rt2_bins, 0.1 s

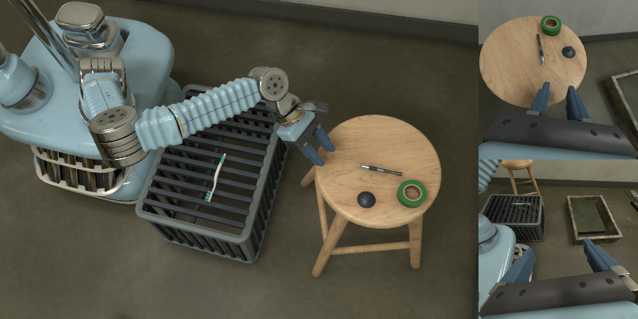R 438 -18 641, 6 76 -65, 98 9 19, 94. L 122 792 504, 24 61 -76, 93 -36 1, 34. Camera 568 849 1441, -37 -23 -90, -28 95 -13

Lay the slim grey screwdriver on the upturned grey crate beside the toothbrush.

0 128 128 128 128 128 128 0 126 145 128 128 128 143 164
